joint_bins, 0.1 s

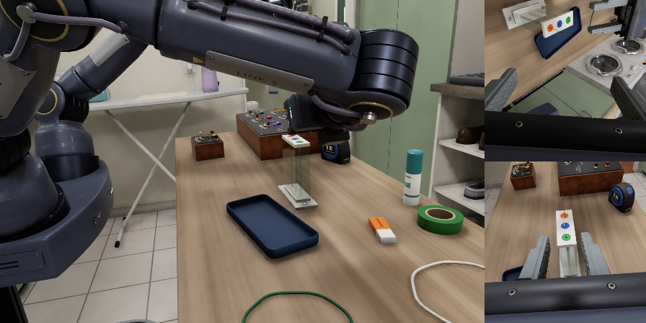R joints 31 48 15 57 32 91 -111, 574 -256 154, 3 91 -41, 100 -3 0, 36. L joints -17 59 8 35 21 93 9, 571 -83 240, -26 -67 -69, -14 -68 72, 110. Torso joints 450. Camera 373 -773 278, 16 94 -31, 98 -19 -7

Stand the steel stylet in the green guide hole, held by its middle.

130 129 128 115 128 140 132 135 128 128 128 128 128 128 128 255 128
